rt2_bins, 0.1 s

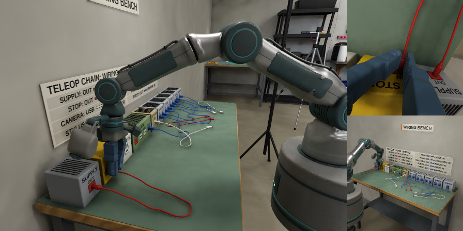R 614 434 864, -4 14 -99, -24 96 15, 8. Base. Camera 187 812 1239, 46 -82 -34, -87 -49 0

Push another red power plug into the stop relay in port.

0 128 128 128 128 128 128 189 128 128 128
